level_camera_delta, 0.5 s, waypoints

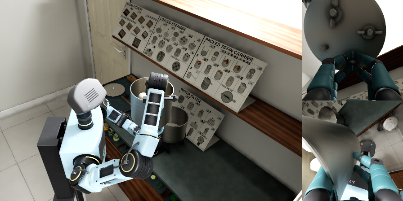R 45 708 805, -2 95 30, 8 30 -95, 0, tips 18 -7 129, 19 7 131, -19 8 131, -19 -5 130. L 68 838 941, 0 -100 1, 94 -1 -34, 0, tips 19 7 130, 19 -7 131, -19 -7 130, -19 7 130. Base. Camera 1317, 3 62 78, 100 -5 0

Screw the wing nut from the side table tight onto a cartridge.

R499495500505501501500t500526482i500459465m500460467r500538467 L499499500500647498501t500486493i500521488m500522487r500479488 B500500500
